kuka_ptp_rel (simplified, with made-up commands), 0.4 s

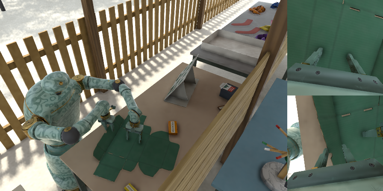R joints 125 9 -98 102 -111 97 -28, 480 26 73, 9 0 -100, 100 0 9, 44. L joints 112 14 -100 64 -97 85 -67, 655 35 17, 1 -27 -96, -100 -2 0, 79. Torso joints 140. Base. Camera 1064 -776 1178, -28 71 -65, 94 35 -3

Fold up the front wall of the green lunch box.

R: PTP_REL {A1 -0.55, A2 4.42, A3 -0.75, A4 15.39, A5 -8.26, A6 -0.26, A7 11.99}
R: GRIP(44.1)
L: PTP_REL {A1 -0.08, A2 0.03, A3 -0.01, A4 0.01, A5 0.00, A6 -0.06, A7 -0.01}
L: GRIP(80.0)
